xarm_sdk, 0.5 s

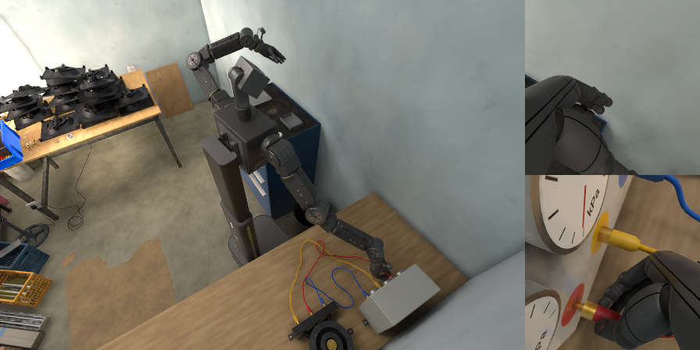R 238 -766 54, 55 -58 -60, -67 11 -73, 10, tips 11 26 104, 19 48 106, 4 49 105, -9 36 47, -18 35 42. L 444 227 671, 20 -82 -54, -83 -43 36, 81, tips 13 10 103, 18 -89 104, 3 -89 105, -11 -90 102, -24 -88 86. Base. Camera -376 -770 1296, 34 54 -77, 79 -61 -8
right.set_servo_cartesian([238.2, -766.3, 54.2, -129.2, -19.5, -121.2])
right.set_gripper_position(104)
right.move_thumb(11.3, 26.3, 104.2)
right.move_index(18.6, 48.1, 105.7)
right.move_middle(4.2, 49.3, 104.7)
right.move_ring(-8.8, 36.0, 47.3)
right.move_little(-18.2, 34.9, 42.4)
left.set_servo_cartesian([443.8, 226.7, 670.7, 146.5, -50.0, -35.5])
left.set_gripper_position(850)
left.move_thumb(12.7, 10.3, 103.3)
left.move_index(17.8, -89.0, 104.3)
left.move_middle(3.3, -89.5, 105.3)
left.move_ring(-10.6, -90.1, 102.1)
left.move_little(-23.6, -87.9, 85.7)
base.move(0.0, 0.0, 0.0)

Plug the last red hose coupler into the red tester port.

right.set_servo_cartesian([238.4, -769.6, 55.1, -126.1, -25.6, -129.5])
right.set_gripper_position(0)
right.move_thumb(17.3, 48.9, 95.5)
right.move_index(17.5, 35.3, 100.3)
right.move_middle(4.2, 39.8, 100.2)
right.move_ring(-9.0, 36.2, 47.2)
right.move_little(-17.9, 34.9, 42.3)
left.set_servo_cartesian([443.8, 226.1, 670.8, 146.5, -50.0, -35.5])
base.move(-0.1, -0.1, 0.0)
